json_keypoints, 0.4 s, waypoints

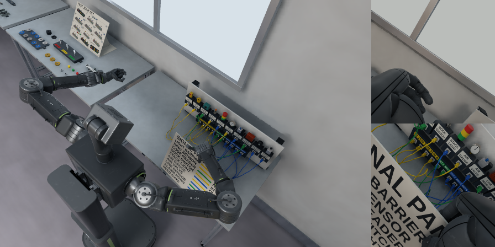R 443 -232 255, -24 -2 -97, 97 6 -24, 0, tips 12 34 103, 18 43 105, 3 42 105, -11 40 102, -22 41 91. L 506 400 390, 56 -79 -26, -82 -58 0, 14, tips 14 -21 91, 14 -58 91, 5 -37 62, -8 -33 56, -18 -33 50. Base. Camera -174 -448 1390, 53 30 -79, 63 -77 13
{"right": {"points": [472.6, -230.0, 371.2, 433.6, -232.8, 257.3, 453.0, -231.6, 252.4], "thumb": [12.5, 33.7, 103.3], "index": [17.6, 43.4, 105.3], "middle": [2.8, 42.3, 104.9], "ring": [-10.6, 40.1, 102.3], "little": [-22.2, 40.9, 90.6]}, "left": {"points": [439.6, 494.4, 420.7, 492.3, 389.8, 389.5, 520.3, 409.4, 389.5], "thumb": [13.9, -20.8, 90.8], "index": [14.1, -58.2, 91.4], "middle": [4.7, -37.0, 62.4], "ring": [-8.1, -33.5, 55.6], "little": [-17.9, -32.6, 50.0]}, "base": [0.0, 0.0, 0.000]}

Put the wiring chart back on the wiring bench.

{"right": {"points": [507.9, -232.7, 352.7, 469.7, -233.0, 238.5, 489.1, -233.1, 233.7], "thumb": [11.9, 68.9, 80.2], "index": [14.9, 16.6, 88.4], "middle": [3.7, 35.9, 101.5], "ring": [-8.7, 32.6, 98.5], "little": [-21.8, 41.3, 91.3]}, "left": {"points": [439.6, 495.1, 421.0, 492.3, 390.7, 389.3, 520.3, 410.5, 389.2], "thumb": [13.9, -20.8, 90.9], "index": [13.7, -59.8, 91.2], "ring": [-8.1, -33.4, 55.6], "little": [-17.5, -32.7, 49.4]}, "base": [-0.1, -0.4, 0.000]}
